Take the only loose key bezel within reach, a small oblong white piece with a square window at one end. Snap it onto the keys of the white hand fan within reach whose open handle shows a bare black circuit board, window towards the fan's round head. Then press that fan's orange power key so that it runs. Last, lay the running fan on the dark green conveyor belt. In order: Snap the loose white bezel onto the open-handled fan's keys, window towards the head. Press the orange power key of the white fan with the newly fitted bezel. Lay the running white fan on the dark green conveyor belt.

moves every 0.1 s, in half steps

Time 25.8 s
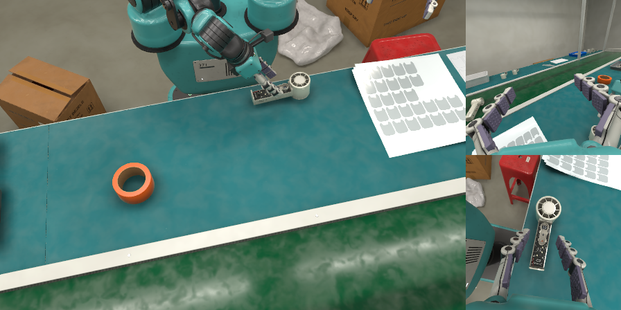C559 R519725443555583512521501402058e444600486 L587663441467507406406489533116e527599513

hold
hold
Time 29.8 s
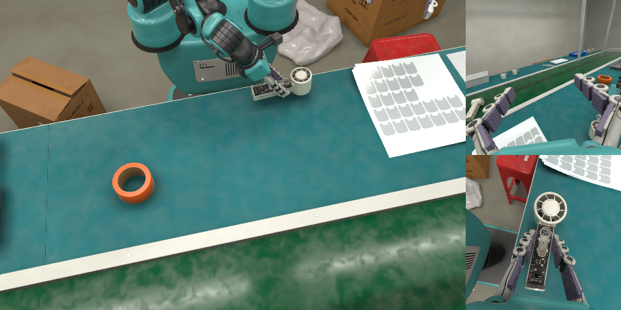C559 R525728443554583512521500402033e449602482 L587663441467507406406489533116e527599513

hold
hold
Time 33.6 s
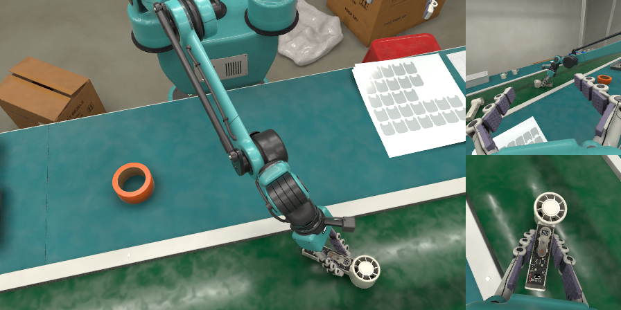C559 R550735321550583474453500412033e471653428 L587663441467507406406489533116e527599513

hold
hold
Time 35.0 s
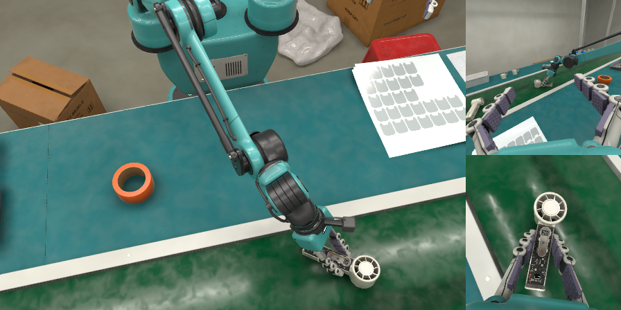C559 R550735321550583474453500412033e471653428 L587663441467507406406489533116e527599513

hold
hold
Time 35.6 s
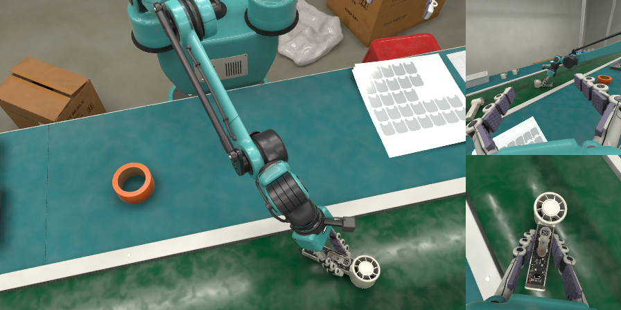C559 R550735321550583474453500412033e471653428 L587663441467507406406489533116e527599513

hold
hold
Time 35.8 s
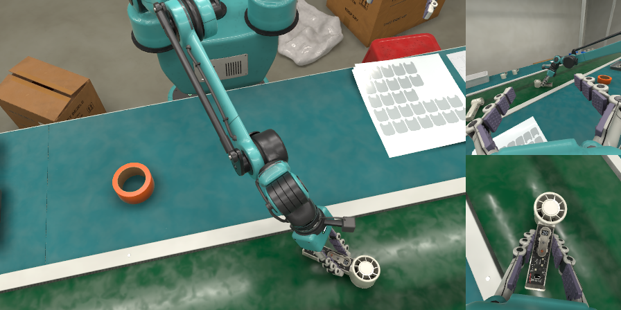C559 R550735321550583474453500412033e471653428 L587663441467507406406489533116e527599513

hold
R498498501500500500527
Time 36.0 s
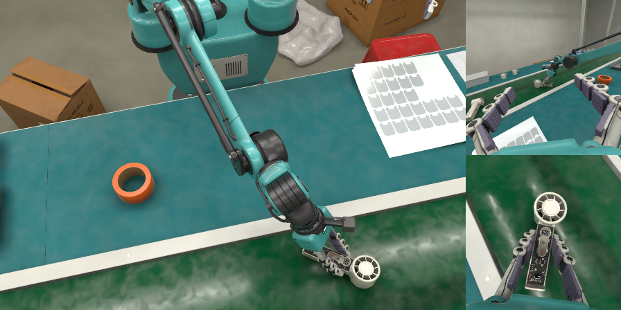C559 R550735321550583474453500412033e471653428 L587663441467507406406489533116e527599513

hold
hold
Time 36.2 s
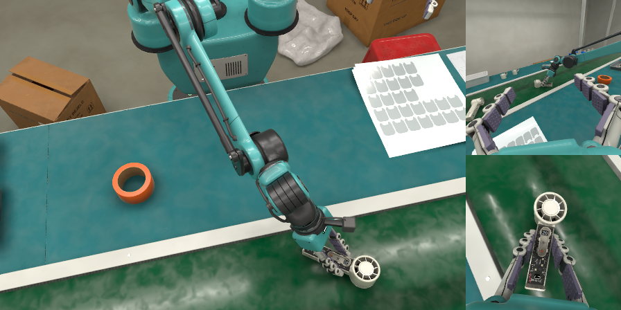C559 R551735321549583474453500412033e471653428 L587663441467507406406489533116e527599513

hold
hold
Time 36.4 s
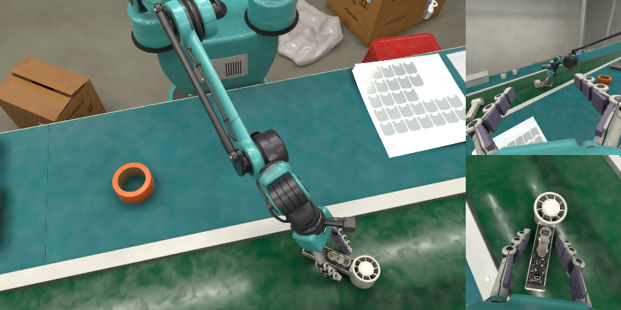C559 R551736320549583474453500412056e471653428 L587663441467507406406489533116e527599513

hold
R497494502
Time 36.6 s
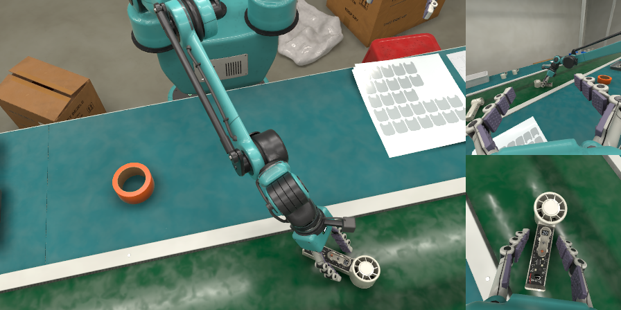C559 R551736321550583474453500412060e471653428 L587663441467507406406489533116e527599513

R494486505
R488474507
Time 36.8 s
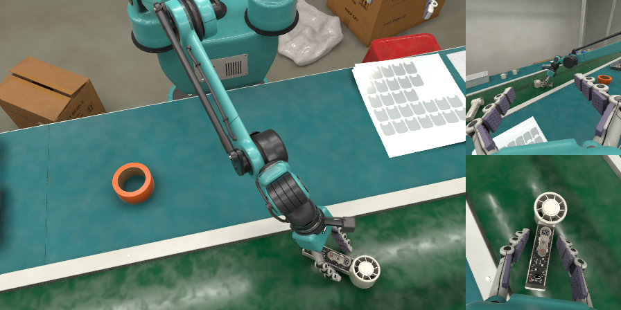C559 R550735321550583474453500412060e471653428 L587663441467507406406489533116e527599513

R477456513
R470438517500500500530
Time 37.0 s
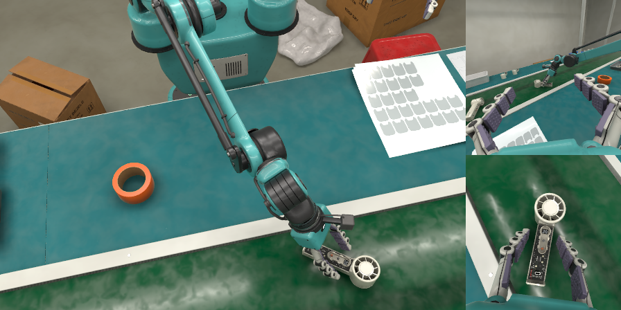C559 R550734321550583474453500412060e470650429 L587663441467507406406489533116e527599513

R465418520
R463404522
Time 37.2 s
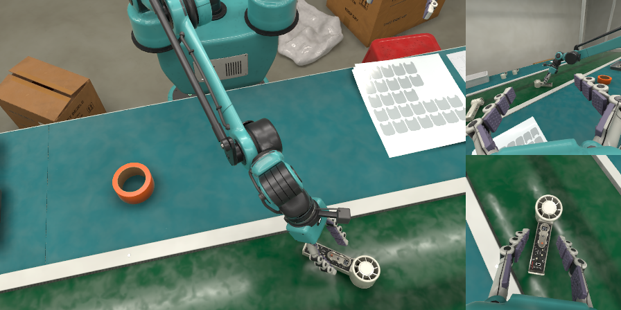C559 R547729322549583473453500412060e469645431 L587663441467507406406489533116e527599513

R467404519
R473412517
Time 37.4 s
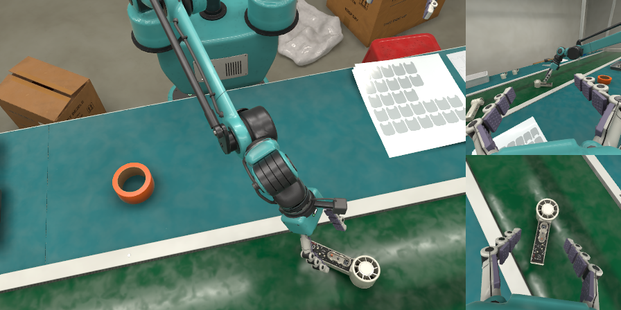C559 R544721324549583473453500412091e466639434 L587663441466507406406489533116e527599513

R479430512
R485448510
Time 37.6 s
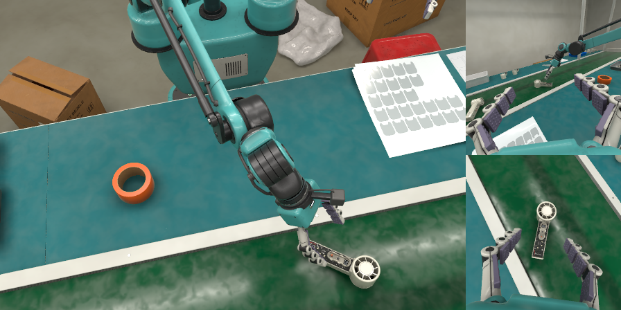C559 R542712325549583474453500412090e465635436 L587663441467507406406489533116e527599513

R491468505
hold
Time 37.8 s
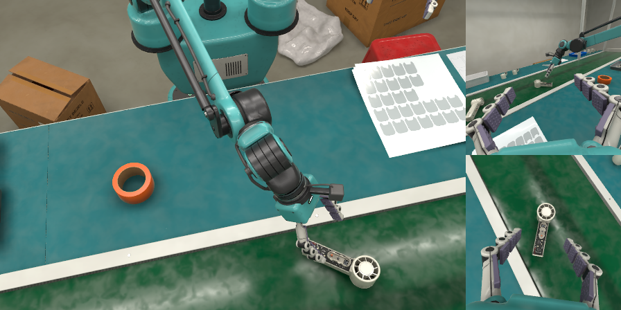C559 R541709326549583474453500412090e464634437 L587663441467507406406489533116e527599513

hold
hold
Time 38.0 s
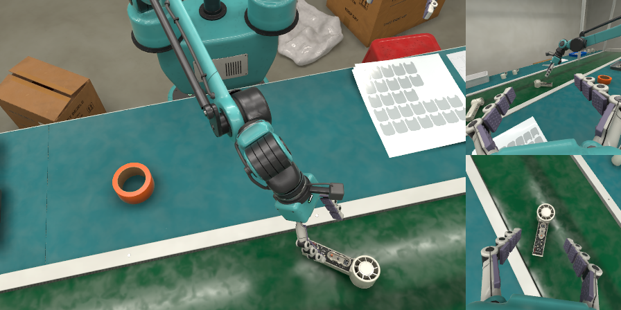C559 R541709326549583474453500412090e464633437 L587663441467507406406489533116e527599513

hold
R497496502
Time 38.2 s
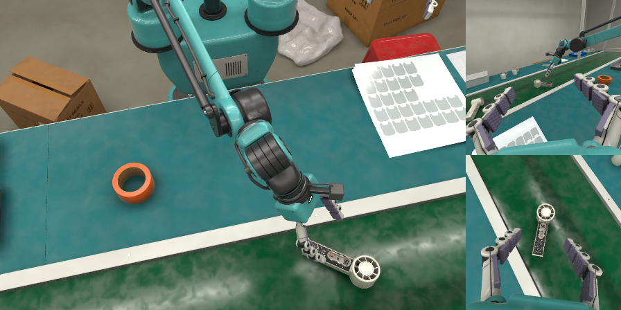C559 R541709326549583474453500412090e464633437 L587663441467507406406489533116e527599513

hold
hold
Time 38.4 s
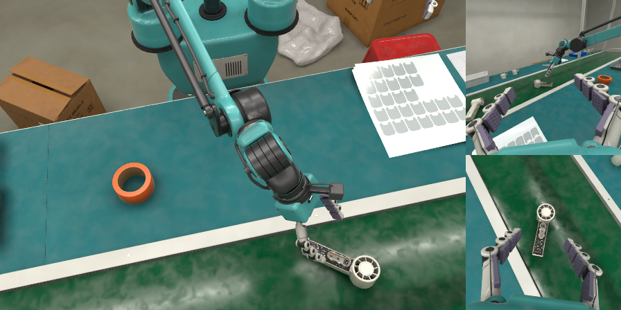C559 R541709326549583474453500412090e464633437 L587663441467507406406489533116e527599513

hold
hold
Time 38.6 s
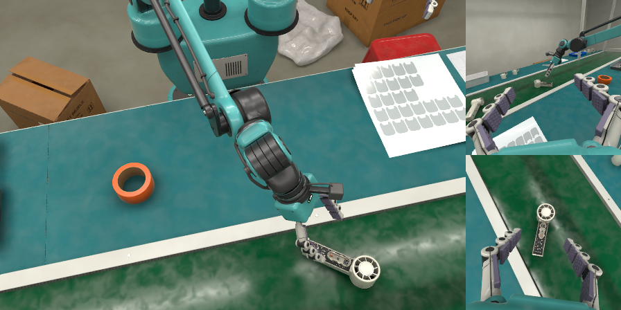C559 R541709326549583474453500412090e464633437 L587663441467507406406489533116e527599513

hold
hold
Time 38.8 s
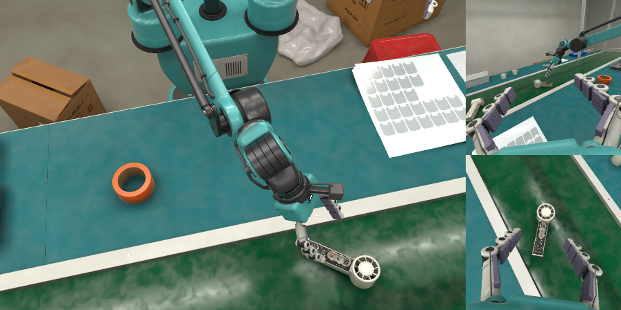C559 R541709326549583474453500412090e464633437 L587663441467507406406489533116e527599513

hold
hold
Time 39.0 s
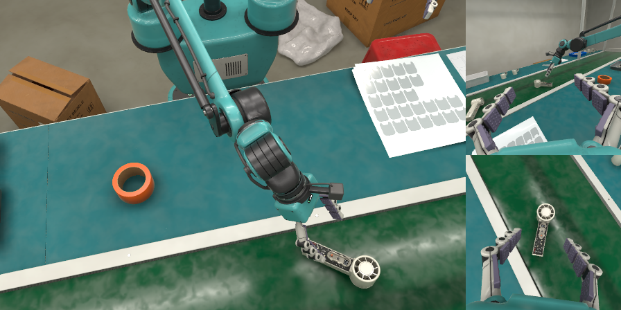C559 R541709326549583474453500412090e464633437 L587663441467507406406489533116e527599513

hold
hold
